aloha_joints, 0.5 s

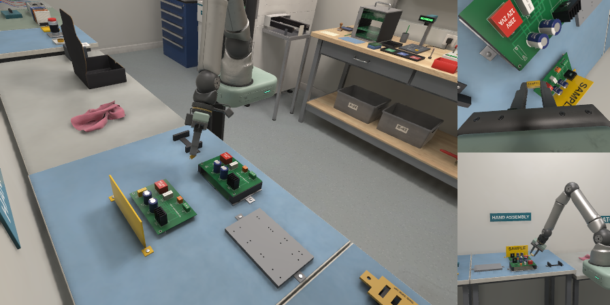R joints 61 33 8 123 19 -11 50, 366 -445 939, 34 -47 -81, 71 -44 55, 25. Torso joints 581. Base. Camera 989 -850 1485, -60 54 -59, 62 78 7
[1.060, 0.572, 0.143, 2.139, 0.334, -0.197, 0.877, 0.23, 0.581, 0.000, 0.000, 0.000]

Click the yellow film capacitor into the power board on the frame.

[1.568, 0.697, 0.654, 2.091, 0.469, 0.019, 1.231, 0.00, 0.581, 0.000, 0.000, 0.000]
